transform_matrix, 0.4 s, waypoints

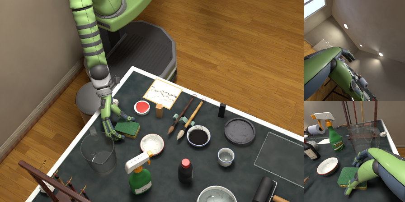R 528 -741 785, 67 5 -74, 7 -100 0, 78, tips 15 -6 144, 23 87 144, 6 88 144. L 527 66 1045, 28 -96 4, -88 -27 -40, 118, tips 15 27 141, 23 -110 144, 6 -110 144. Camera 1051 -1277 2001, -34 47 -82, 86 51 -6
right matrix: 0.742 0.069 0.666 0.528 0.050 -0.998 0.047 -0.741 0.668 -0.001 -0.744 0.785; gripper: 0.078; thumb: 0.015 -0.006 0.144; index: 0.023 0.087 0.144; middle: 0.006 0.088 0.144
left matrix: -0.397 -0.875 0.275 0.527 -0.073 -0.269 -0.960 0.066 0.915 -0.402 0.043 1.045; gripper: 0.118; thumb: 0.015 0.027 0.141; index: 0.023 -0.110 0.144; middle: 0.006 -0.110 0.144

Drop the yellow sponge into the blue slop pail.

right matrix: 0.743 0.068 0.666 0.528 0.050 -0.998 0.046 -0.741 0.668 -0.001 -0.744 0.785; gripper: 0.054; thumb: 0.015 0.008 0.147; index: 0.023 0.076 0.144; middle: 0.006 0.077 0.144
left matrix: -0.398 -0.875 0.275 0.528 -0.072 -0.269 -0.960 0.066 0.914 -0.402 0.044 1.044
